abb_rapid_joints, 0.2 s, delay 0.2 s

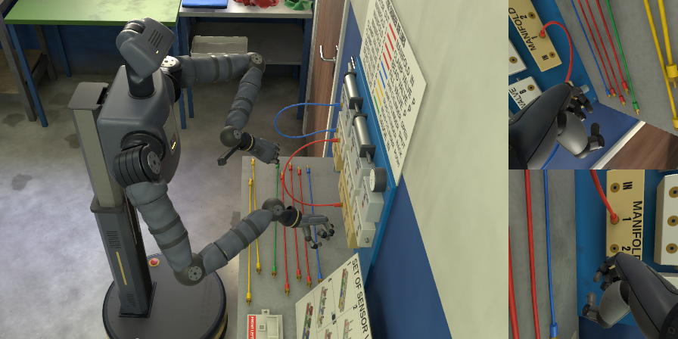R joints 24 24 -41 101 -9 -58 -4, 616 -169 898, 52 -48 -71, 75 65 11, 10, tips 17 29 106, 18 65 108, 6 43 74, -10 41 66, -22 39 59. L joints 81 33 -115 132 23 -109 41, 428 198 964, 30 81 -50, -79 51 34, 10, tips 18 -29 106, 18 -65 108, 7 -43 74, -10 -40 66, -21 -39 59. Torso joints 758. Base. Camera 407 -1213 2197, -2 73 -68, 100 4 1
T_ROB_R: MoveAbsJ [23.8,24.4,-40.5,100.5,-8.8,-58.1,-3.6], vmax, fine, tool0;
T_ROB_R: g_MoveTo 9.7;
T_ROB_R: Set_thumb [17.3,29.3,106.2];
T_ROB_R: Set_index [17.8,65.0,107.6];
T_ROB_R: Set_middle [6.4,43.1,73.9];
T_ROB_R: Set_ring [-9.7,40.6,66.1];
T_ROB_R: Set_little [-21.5,39.3,59.3];
T_ROB_L: MoveAbsJ [80.9,32.8,-115.0,132.1,23.4,-108.9,41.4], vmax, fine, tool0;
T_ROB_L: g_MoveTo 10.2;
T_ROB_L: Set_thumb [17.7,-29.1,106.5];
T_ROB_L: Set_index [17.7,-65.0,107.7];
T_ROB_L: Set_middle [6.5,-43.5,73.9];
T_ROB_L: Set_ring [-10.2,-40.2,66.1];
T_ROB_L: Set_little [-21.5,-38.7,59.3];
Set_torso [758.2];
Set_base [0.0,0.0,0.0];

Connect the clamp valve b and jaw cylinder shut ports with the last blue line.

T_ROB_R: MoveAbsJ [22.9,20.4,-37.7,97.2,-16.0,-65.6,2.0], vmax, fine, tool0;
T_ROB_R: g_MoveTo 9.9;
T_ROB_R: Set_thumb [17.4,28.7,106.3];
T_ROB_R: Set_index [17.3,64.7,107.5];
T_ROB_R: Set_middle [6.4,43.1,73.6];
T_ROB_R: Set_ring [-9.7,40.7,65.5];
T_ROB_R: Set_little [-21.2,39.3,58.8];
T_ROB_L: MoveAbsJ [73.7,37.6,-113.8,123.8,17.1,-105.6,53.2], vmax, fine, tool0;
T_ROB_L: Set_thumb [17.8,-28.6,106.5];
T_ROB_L: Set_index [17.7,-65.6,107.9];
T_ROB_L: Set_ring [-10.3,-40.2,65.9];
T_ROB_L: Set_little [-21.0,-38.6,59.8];
Set_base [-0.1,0.0,0.0];
